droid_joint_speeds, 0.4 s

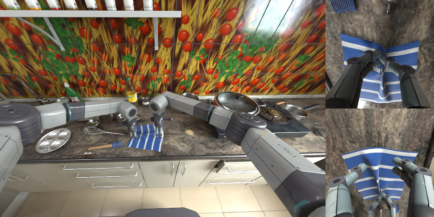R joints 78 13 -84 65 -106 85 53, 568 9 63, 0 0 -100, -100 3 0, 56, tips 0 -37 146, 12 36 147, -12 36 147. L joints 93 33 -115 75 -85 64 40, 572 176 18, 0 0 -100, 100 -2 0, 0, tips 0 8 146, 12 -4 147, -12 -4 147. Torso joints 292. Camera 128 -1 657, 75 -2 -67, -3 -100 0

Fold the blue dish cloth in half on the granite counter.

[0.00, 0.02, 0.00, 0.01, 0.00, 0.00, 0.00, 0.56, 0.000, 0.000, 0.000, 0.000, 0.000, 0.000, 0.000, 0.000, 0.000, 0.00, 0.00, 0.00, 0.00, 0.00, 0.00, 0.00, 1.00, 0.000, 0.000, 0.000, 0.000, 0.000, 0.000, 0.000, 0.000, 0.000, 0.000]
